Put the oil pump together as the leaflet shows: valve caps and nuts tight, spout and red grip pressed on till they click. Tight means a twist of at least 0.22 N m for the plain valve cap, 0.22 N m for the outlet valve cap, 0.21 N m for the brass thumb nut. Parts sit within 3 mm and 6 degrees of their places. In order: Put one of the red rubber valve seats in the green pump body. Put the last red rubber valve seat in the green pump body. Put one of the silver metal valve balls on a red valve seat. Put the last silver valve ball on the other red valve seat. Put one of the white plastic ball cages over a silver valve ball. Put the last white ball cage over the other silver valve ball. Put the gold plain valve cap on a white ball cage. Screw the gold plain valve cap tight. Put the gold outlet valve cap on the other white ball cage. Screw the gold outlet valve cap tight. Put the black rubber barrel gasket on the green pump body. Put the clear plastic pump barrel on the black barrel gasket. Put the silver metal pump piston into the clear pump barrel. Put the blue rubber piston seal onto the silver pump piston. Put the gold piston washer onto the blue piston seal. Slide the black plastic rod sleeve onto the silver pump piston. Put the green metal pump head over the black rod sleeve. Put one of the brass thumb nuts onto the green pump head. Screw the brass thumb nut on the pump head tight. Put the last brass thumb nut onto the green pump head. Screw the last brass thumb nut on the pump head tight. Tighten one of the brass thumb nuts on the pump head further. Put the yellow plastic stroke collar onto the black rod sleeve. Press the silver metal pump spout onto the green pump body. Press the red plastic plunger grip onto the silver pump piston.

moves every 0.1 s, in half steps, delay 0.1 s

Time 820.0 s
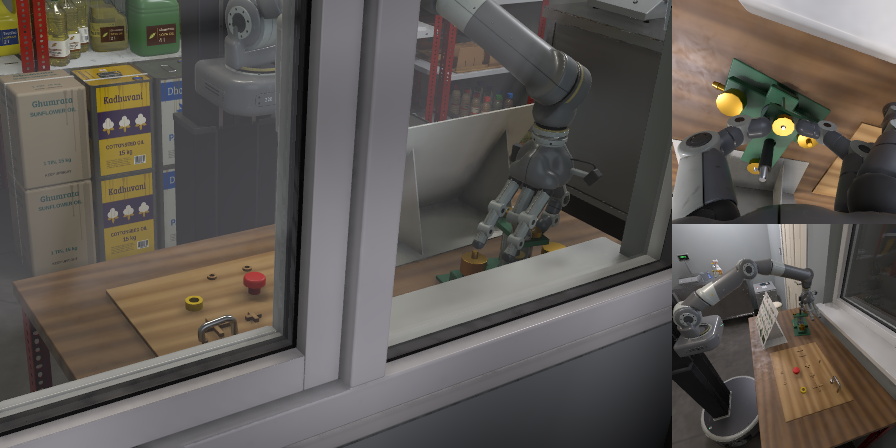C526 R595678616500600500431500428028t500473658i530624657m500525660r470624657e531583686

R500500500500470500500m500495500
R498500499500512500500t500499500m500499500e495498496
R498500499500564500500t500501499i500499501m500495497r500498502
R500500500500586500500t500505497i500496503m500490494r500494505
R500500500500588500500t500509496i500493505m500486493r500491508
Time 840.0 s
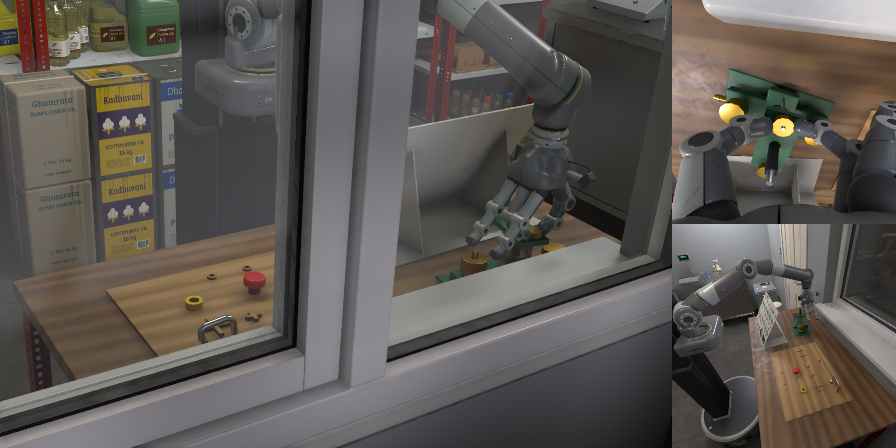C526 R595679616500600500409500458023t500475658i530620661m500521660r470617663e532583687

R500498500500590500500i500492506r500495504
R500498500500588500500t500509496i500495504m500487494r500496503
R500498500500588500500i500498501r500497502
R500498500500568500500
R500498500498532499500m500486494r500498501
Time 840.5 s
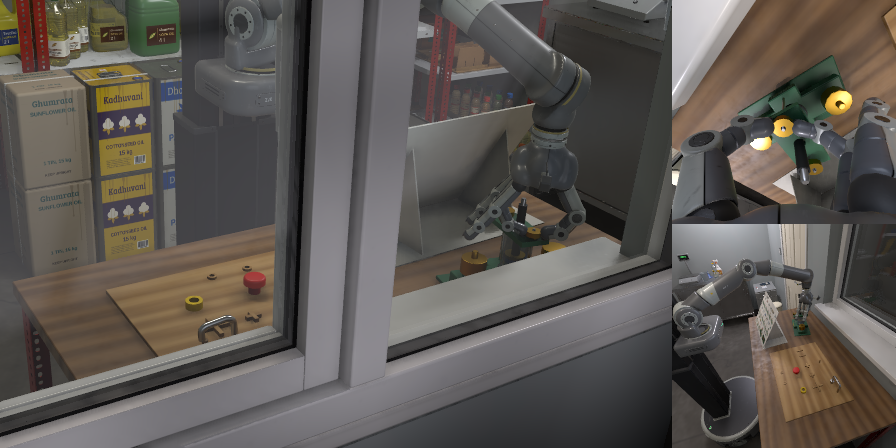C526 R595679616500600500406500535021t500476657i530606672m500520659r470609669e535584690

R500498500t500508497i500502499r500497502
R500498500500500500500r500496502
hold
hold
R500498500500520500500t500504498i500501500m500493497
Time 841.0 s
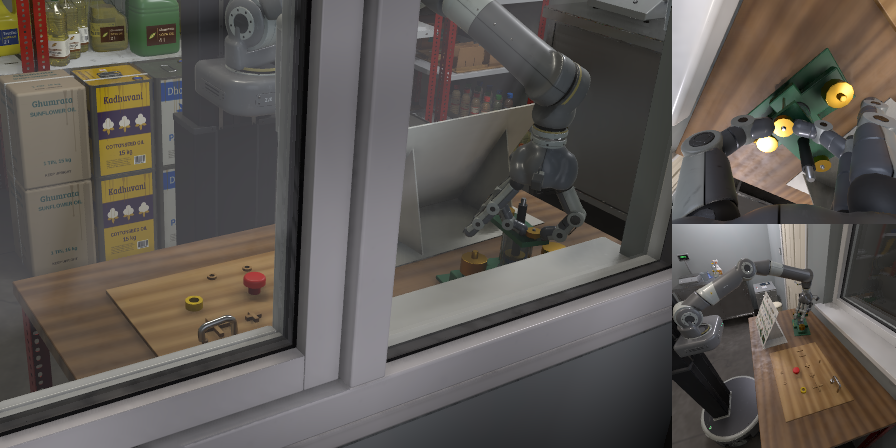C526 R595679616500600500408500538021t500476657i530607671m500520660r470604672e535584690

R500498500500532500500t500500499i500499501m500499500r500502499
R500498500500490500500t500498500m500501500
R500500500500436500500t500497500m500502500
R500500500500414500500t500497500m500502499
R500500500500412500500e483492482
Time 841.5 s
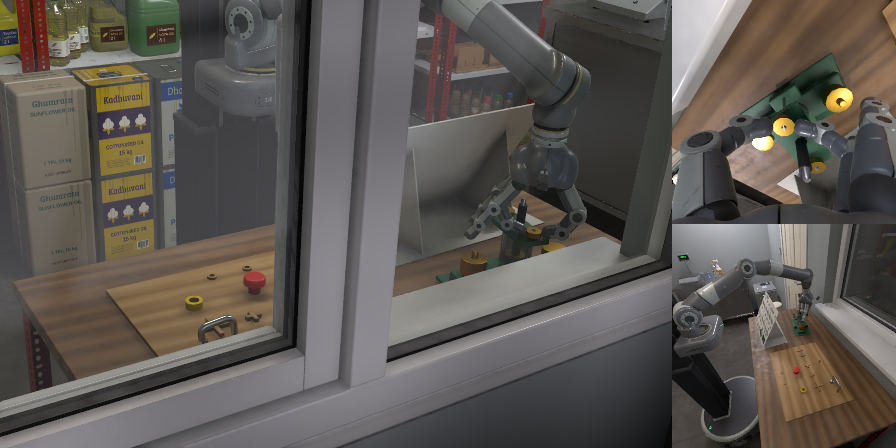C526 R595679616500600500401500512026t500474657i530606672m500523660r470607671e534584689

R500500500500410500500m500502499
R499500497500410500500m500501500
R500500500500412500500i500504497r500504497
R500500500500418500500i500511492r500511492
R499500502500450500500r500513490
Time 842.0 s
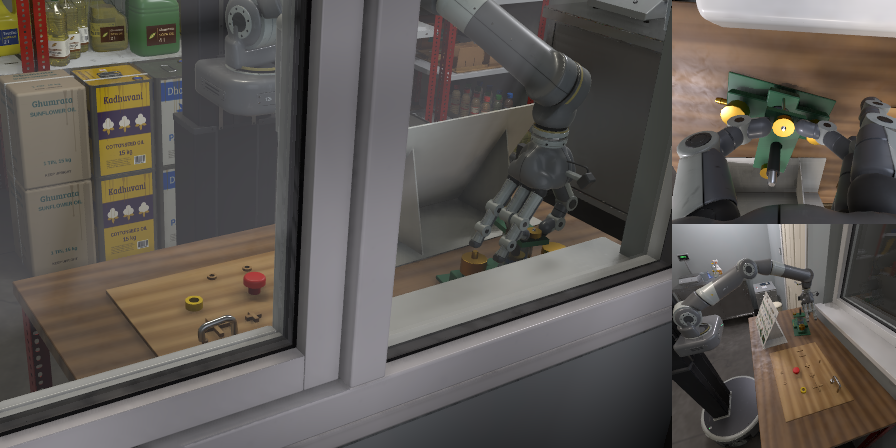C526 R595679616500600500425500434029t500472657i530609669m500525660r470610668e530582686

R498500499500484500500i500512491r500512491
Ri500510492r500509493
hold
R500500500500498500500t500504500i500505496m500496500r500503497
R499500502500480500500t500505500m500495500r500501499
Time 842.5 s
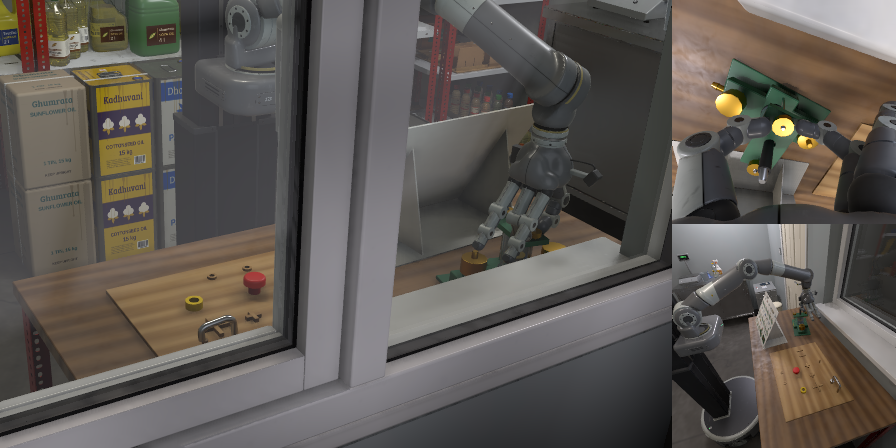C526 R595679616500600500431500428028t500473657i530623658m500524660r470624658e530582685

R499500502500470500500
R500500500500512500500t500501500m500498499
R500500500500564500500t500503498i500499501m500493496r500499500
R500500500500586500500t500507496i500495504m500488493r500495504
R500500500500588500500t500508496i500491507m500486493r500492506
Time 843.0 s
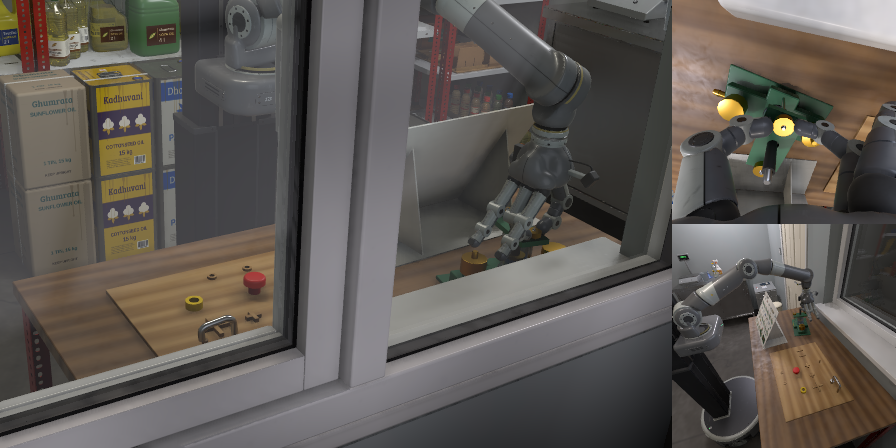C526 R595679616500600500418500443024t500475658i530622659m500522660r470620661e531582686

R500498500500588500500t500508496i500491507m500486494r500493505
R500498500501590498500i500492506r500495503
R500498500500590500500t500508497i500492505r500499501
R500498500500582500500i500492505r500501499
R501498498500550500500i500492505
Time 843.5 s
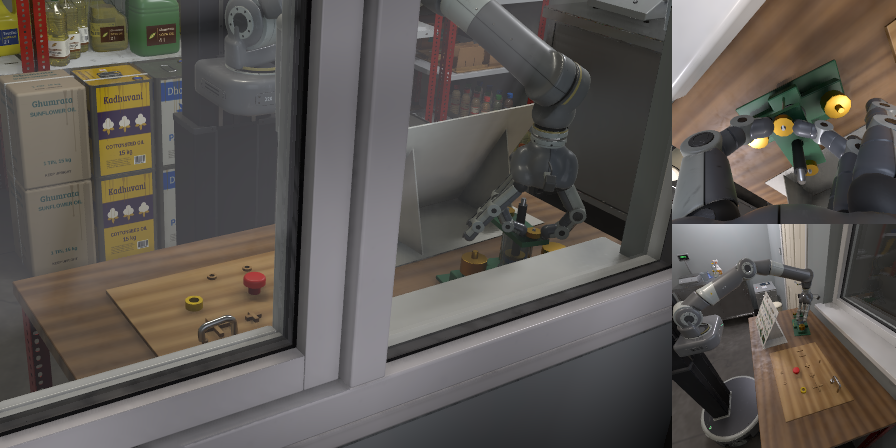C526 R595679616500600500403500525022t500476657i530609669m500521659r470606672e534583689

R500498500500516500500i500492505
hold
hold
R500498500500520500500t500504498i500500499m500493497r500503498
R501500498500532500500t500500499i500503498m500499500r500501500
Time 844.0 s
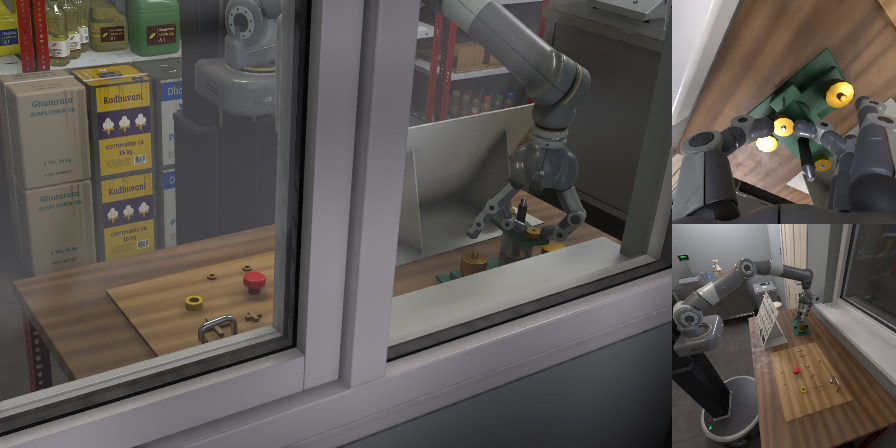C526 R595679616500600500410500544022t500476657i530600674m500521660r470602674e535584690

R500500500500490500500t500498500m500501500
R500500500500438500500t500497500m500502500
R500500500500414500500
R500500500500410500500i500502499m500501499
R500500500500410500500i500507496m500501500r500507495
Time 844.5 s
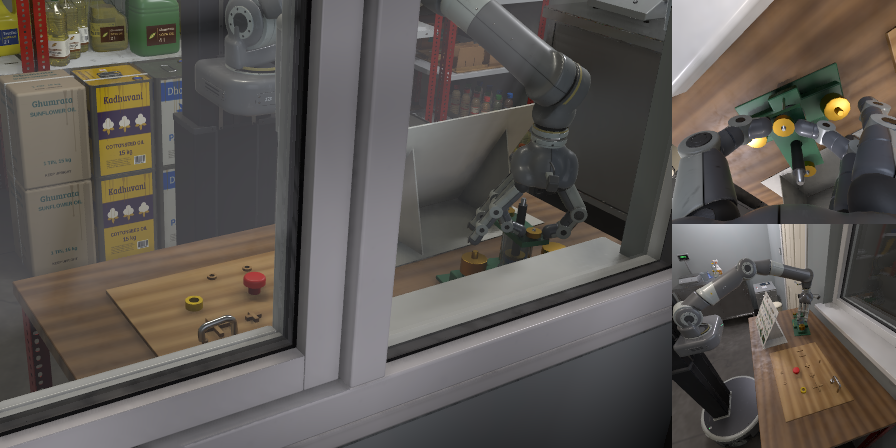C526 R595679616500600500400500495027t500473657i530604672m500524660r470603673e533583688

R498500499500410500500i500514491m500501500r500513491
R500500500500412500500i500514490r500513491
R500500500500418500500i500511492r500513490
R500500500500450500500r500510492
R499500502500484500500i500505496r500507494
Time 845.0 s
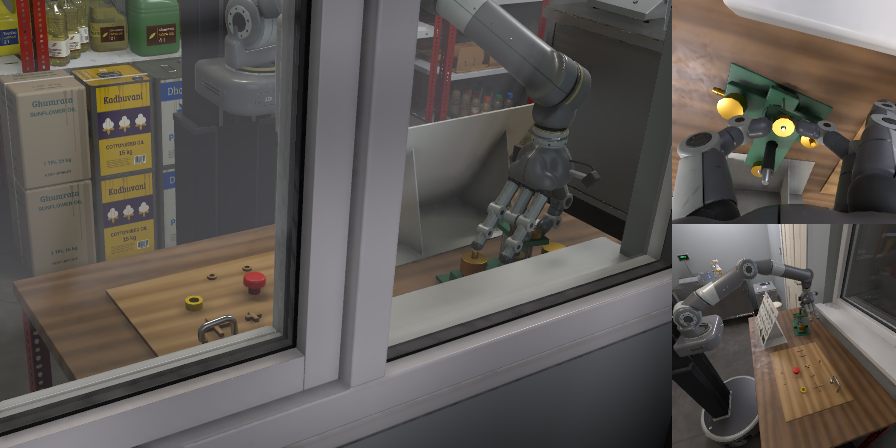C526 R595679616500600500429500429028t500473657i530618663m500525660r470620661e531582686

Ri500505496r500504496
R500500500i500505496
R498500499500498500500t500504500i500504496m500496500r500502498
R498500499500480500500t500505500m500495500
R500500500500470500500r500505495
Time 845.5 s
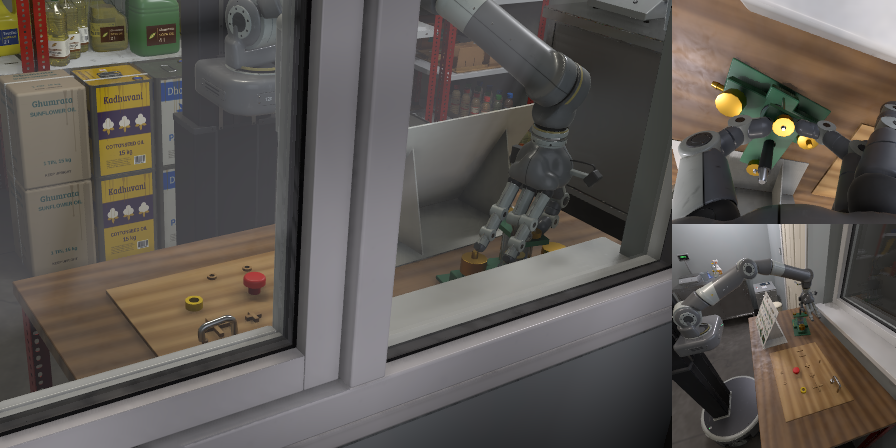C526 R595679616500600500435500424024t500475657i530623658m500522660r470620661e530582686

R500500500500512500500t500499500m500500501
R500500500500564500500t500501499i500498502m500495498r500503497
R500500500500586500500t500505497i500493506m500490494r500499500
R500500500500588500500t500508496m500486492r500496503
R500500500500588500500i500492506m500487493r500494505
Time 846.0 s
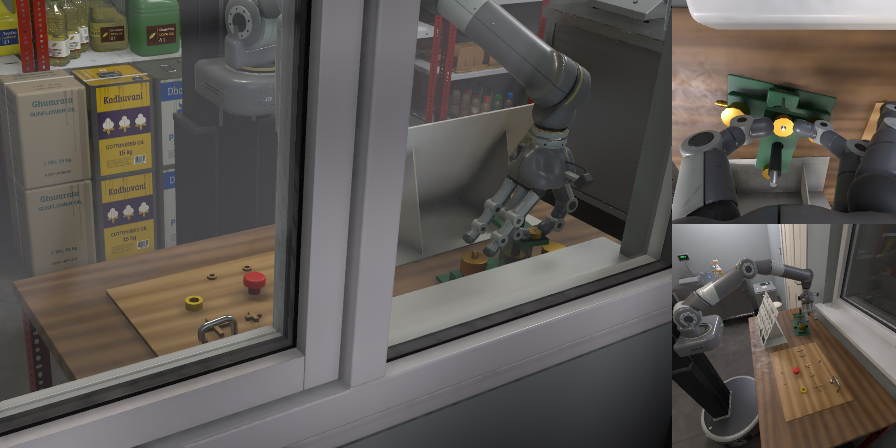C526 R595679616500600500406500466021t500476657i530619661m500520659r470615665e532583688

R500498500500590500500t500508497i500492506m500487494r500495503
R500498500500590500500i500492506r500497502e506502506
R500498500500582500500t500508497i500492505
R500498500500550500500i500492505r500494504
Ri500492505m500486494
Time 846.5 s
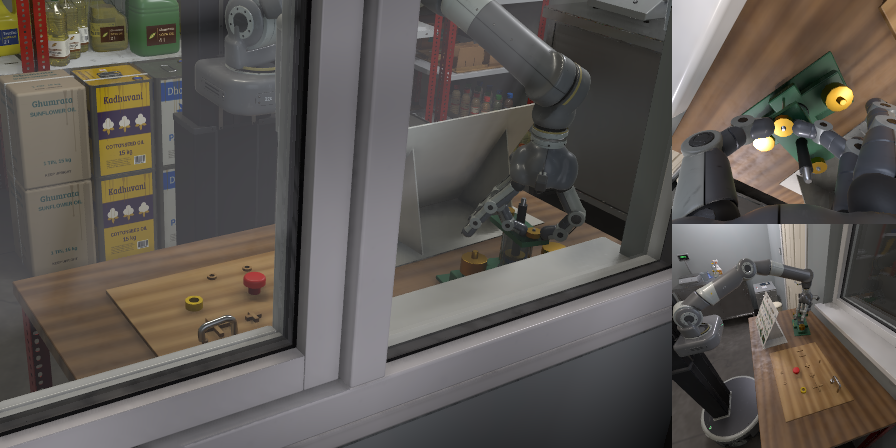C526 R595679616500600500407500538021t500476657i530608670m500520659r470609670e535584690

Ri500492505r500496502
Ri500492504r500498501
R500498500500504500500t500506497i500496502m500489495
R500498500500522500500t500502499i500502499m500496498r500501500
R500498500500530500500t500499500i500506497m500501500
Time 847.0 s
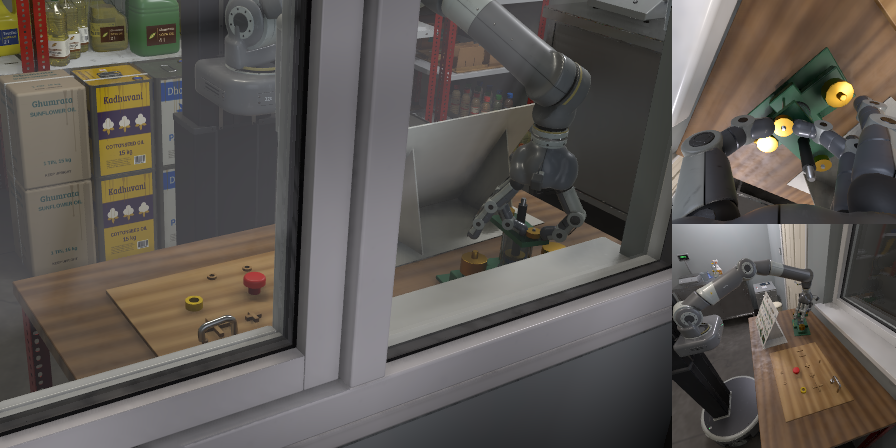C526 R595679616500600500411500545021t500476657i530600674m500521660r470605672e535584690

R500500500500488500500t500498500m500502500
R500500500500436500500t500497500m500503500
R499500497500414500500t500497500
R498500499500410500500
R500500500500412500500
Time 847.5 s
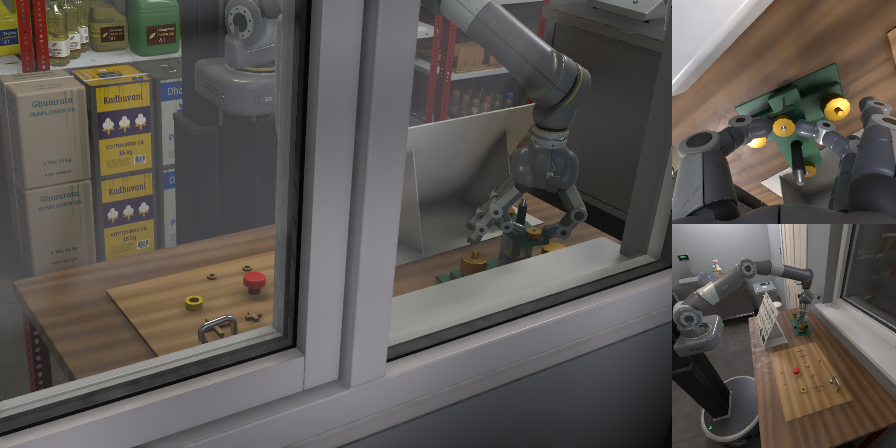C526 R595679616500600500400500495028t500473657i530604672m500524660r470605672e533583688

R500498500500412500500
R500500500500412500500i500508495r500505496
R498500499500418500500i500514490m500501500r500513490
R499500502500448500500i500515489r500514490
Ri500512491
